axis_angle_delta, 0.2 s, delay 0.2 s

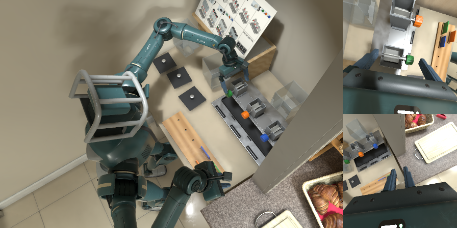R 420 -216 443, 56 14 -82, 25 -97 1, 20. L 530 276 230, 23 -40 -89, -87 -50 0, 110. Base. Camera 342 -406 1392, -9 42 -90, 99 -1 -11

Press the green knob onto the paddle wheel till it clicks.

right position: 0.0 0.0 0.0
left position: 0.0 0.0 -3.2
base: 0.0 0.0 0.0
